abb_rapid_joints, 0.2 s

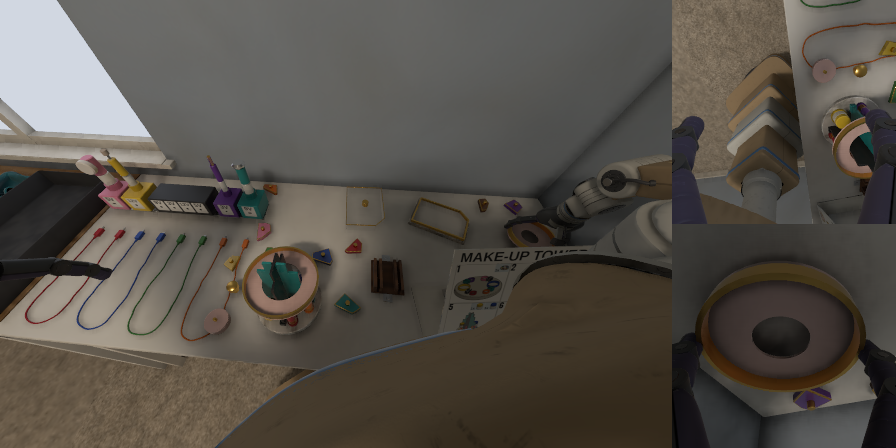R joints 84 102 -123 75 -37 1 37, 155 -762 40, 15 -26 -95, 86 51 0, 122, tips 0 -73 147, 0 66 147. L joints 140 33 -114 124 -71 36 -41, 309 227 322, 0 0 -100, 76 -65 0, 126, tips 0 75 146, 0 -74 147. Torso joints 527. Base. Head -29 52. Camera 84 -40 609, 54 -30 -79, -48 -88 0
T_ROB_R: MoveAbsJ [83.7,101.9,-122.8,74.5,-37.1,1.0,37.0], vmax, fine, tool0;
T_ROB_R: g_MoveTo 121.7;
T_ROB_R: Set_thumb [0.0,-72.7,146.6];
T_ROB_R: Set_index [0.0,65.6,147.4];
T_ROB_L: MoveAbsJ [140.4,32.7,-113.7,124.3,-70.7,36.4,-41.1], vmax, fine, tool0;
T_ROB_L: g_MoveTo 126.1;
T_ROB_L: Set_thumb [0.0,74.5,146.0];
T_ROB_L: Set_index [0.0,-74.0,146.6];
Set_torso [526.7];
Set_base [0.0,0.0,0.0];
Set_head [-28.6,51.6];

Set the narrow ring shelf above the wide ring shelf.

T_ROB_R: MoveAbsJ [83.0,106.4,-114.2,86.5,-45.0,-7.1,39.7], vmax, fine, tool0;
T_ROB_R: g_MoveTo 106.8;
T_ROB_R: Set_thumb [0.0,-52.5,151.6];
T_ROB_R: Set_index [0.0,36.6,149.4];
T_ROB_L: MoveAbsJ [139.9,32.8,-113.8,124.5,-70.5,35.8,-40.9], vmax, fine, tool0;
T_ROB_L: Set_thumb [0.0,74.6,146.0];
T_ROB_L: Set_index [0.0,-74.1,146.5];
Set_torso [529.9];
